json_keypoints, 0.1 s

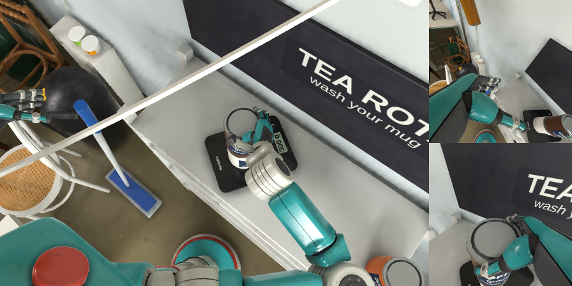R 330 -252 234, 48 53 -70, 73 -68 -1, 63, tips 9 -8 80, 14 77 77, 3 76 79, -9 75 78, -19 70 66. L 326 59 429, 21 -81 -55, -80 -47 38, 63, tips 10 8 81, 14 -69 82, 3 -70 83, -8 -70 80, -19 -69 68. Camera 90 -221 839, 33 5 -94, -9 -99 -8
{"right": {"points": [272.4, -315.3, 317.7, 300.0, -223.5, 234.4, 360.9, -280.5, 233.5], "thumb": [9.3, -7.8, 80.4], "index": [13.8, 76.8, 77.0], "middle": [3.0, 76.4, 79.3], "ring": [-8.6, 74.7, 78.2], "little": [-18.5, 70.4, 66.5]}, "left": {"points": [300.0, 155.6, 495.5, 292.2, 39.2, 445.2, 358.9, 78.3, 413.7], "thumb": [9.9, 7.6, 81.3], "index": [13.9, -69.4, 82.1], "middle": [2.6, -69.7, 82.7], "ring": [-8.3, -70.2, 80.2], "little": [-18.6, -68.7, 67.6]}}

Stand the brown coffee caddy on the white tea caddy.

{"right": {"points": [272.9, -315.0, 312.9, 301.8, -224.3, 229.5, 360.2, -278.9, 228.7], "thumb": [8.3, 17.2, 81.4], "index": [12.8, 60.8, 81.0], "middle": [2.5, 64.4, 81.4], "ring": [-7.6, 61.7, 81.2], "little": [-18.5, 70.5, 66.6]}, "left": {"points": [299.7, 155.8, 495.4, 291.9, 39.4, 445.2, 358.7, 78.3, 413.8]}}
